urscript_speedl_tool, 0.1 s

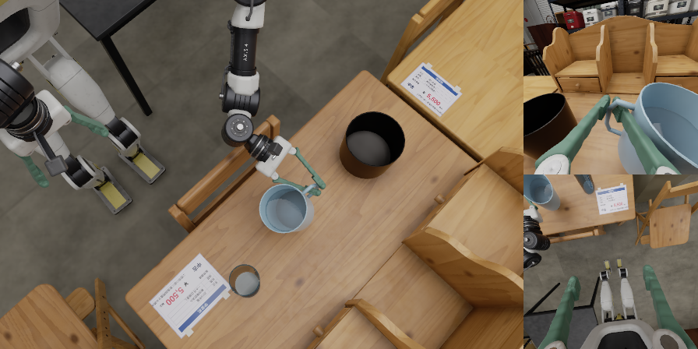R -357 779 277, 0 100 0, -71 0 -70, 124. L 136 1092 295, 81 27 -51, -58 27 -77, 4. Camera 1278, -1 96 29, 100 1 0

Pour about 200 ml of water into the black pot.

speedl(in_tool([0.000, 0.000, 0.000, 0.00, 0.00, 0.00]), a=5) # right
rq_move(0) # right
speedl(in_tool([0.000, 0.000, 0.000, -0.03, -0.03, -0.05]), a=5) # left
rq_move(254) # left
